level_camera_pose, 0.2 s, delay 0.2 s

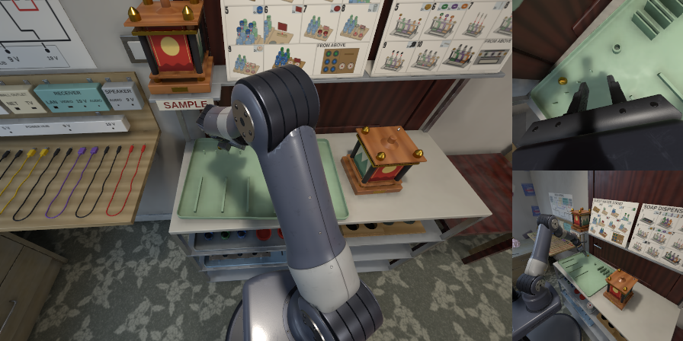R -68 578 579, 22 86 45, 90 0 -44, 37. Base. Camera 691, 0 78 62, 100 0 0
R483644395522586545590500456037 B500500500

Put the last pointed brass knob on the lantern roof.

R464659403515582555596500473037
